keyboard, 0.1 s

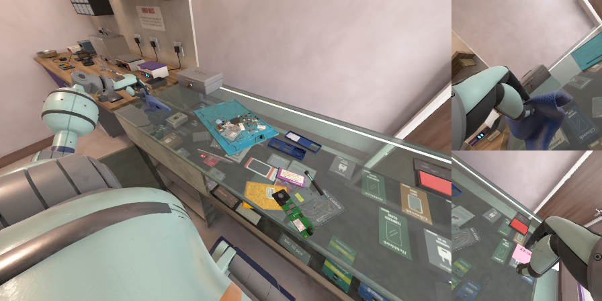R 494 198 25, -1 100 -1, 60 2 80, 21, tips 15 21 125, 15 72 126, 6 43 74, -10 41 66. L -374 322 670, 27 84 47, -60 52 -60, 0, tips 17 -37 124, 18 -56 125, 7 -45 62, -10 -43 56. Camera 412, -1 72 69, 100 1 0

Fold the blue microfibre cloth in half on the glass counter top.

L> d6 r7 w6 k3 j2
